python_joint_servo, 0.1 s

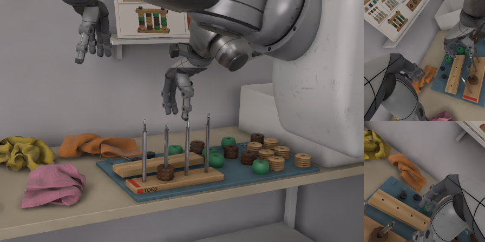R joints 76 31 -84 114 39 -88 102, 604 44 980, 0 0 -100, 100 1 0, 46, tips 14 20 134, 26 82 135, 7 83 135, -11 46 62. L joints 88 89 -85 131 85 -44 27, 570 262 1130, 0 0 -100, -77 64 0, 104, tips 9 10 133, 25 -112 135, 6 -113 135, -11 -113 131. Torso joints 768. Base. Camera -527 632 1288, 86 -45 -25, -46 -89 3
right.servo_j([1.329, 0.533, -1.463, 1.985, 0.682, -1.530, 1.786])
right.gripper.move(0.046)
right.move_thumb(0.014, 0.020, 0.134)
right.move_index(0.026, 0.082, 0.135)
right.move_middle(0.007, 0.083, 0.135)
right.move_ring(-0.011, 0.046, 0.062)
left.servo_j([1.536, 1.557, -1.477, 2.286, 1.476, -0.764, 0.466])
left.gripper.move(0.104)
left.move_thumb(0.009, 0.010, 0.133)
left.move_index(0.025, -0.112, 0.135)
left.move_middle(0.006, -0.113, 0.135)
left.move_ring(-0.011, -0.113, 0.131)
torso.move(0.768)
base.move(0.000, 0.000, 0.000)

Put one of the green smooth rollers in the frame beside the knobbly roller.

right.servo_j([1.322, 0.639, -1.451, 1.979, 0.699, -1.449, 1.708])
right.gripper.move(0.054)
right.move_thumb(0.013, 0.016, 0.134)
right.move_index(0.026, 0.086, 0.135)
right.move_middle(0.007, 0.086, 0.135)
right.move_ring(-0.011, 0.045, 0.068)
left.servo_j([1.539, 1.558, -1.476, 2.285, 1.481, -0.766, 0.463])
torso.move(0.767)
